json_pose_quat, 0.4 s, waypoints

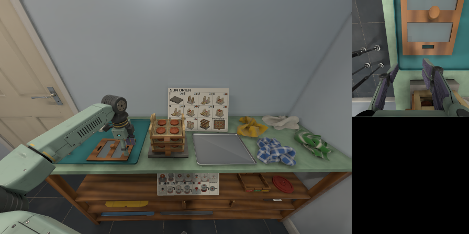R 665 230 85, 0 0 -100, 100 -3 0, 57. Base. Camera 245 -2 541, 84 -2 -55, -2 -100 0
{"arm": {"position": [0.665, 0.230, 0.085], "rotation": [0.002, 0.719, 0.695, 0.000], "gripper": 0.057}, "base": [0.000, 0.000, 0.000]}

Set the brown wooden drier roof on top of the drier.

{"arm": {"rotation": [0.001, 0.718, 0.696, 0.000]}, "base": [0.005, 0.009, 0.000]}
